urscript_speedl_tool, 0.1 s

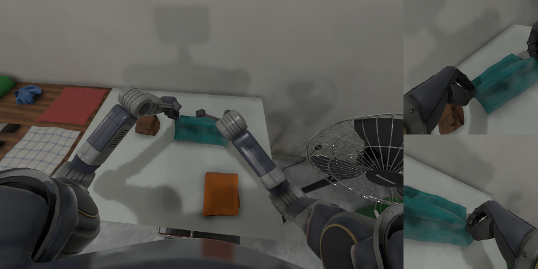R 95 533 377, -7 99 9, 37 -6 93, 0, tips 16 44 122, 20 60 126, 4 56 125, -13 51 121, -28 53 110. L -112 497 409, 15 99 0, -23 3 -97, 0, tips 15 -45 122, 19 -57 125, 4 -53 123, -13 -50 122, -28 -52 109. Base. Head 5 57. Camera 1431, 0 84 54, 100 0 0

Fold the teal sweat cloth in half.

speedl(in_tool([0.014, 0.042, 0.021, 0.09, -0.01, 0.05]), a=5) # right
rq_move(255) # right
set_thumb([0.000, 0.000, 0.000]) # right
set_index([0.000, 0.000, 0.000]) # right
set_middle([0.000, 0.000, 0.000]) # right
set_ring([0.000, 0.000, 0.000]) # right
set_little([0.000, 0.000, 0.000]) # right
speedl(in_tool([-0.019, -0.075, 0.026, -0.14, -0.01, -0.02]), a=5) # left
rq_move(255) # left
set_thumb([0.000, 0.000, 0.000]) # left
set_index([0.000, 0.000, 0.000]) # left
set_middle([0.000, 0.000, 0.000]) # left
set_ring([0.000, 0.000, 0.000]) # left
set_little([0.000, 0.000, 0.000]) # left
set_base([0.000, 0.000, 0.00])
set_head([0.00, 0.00])
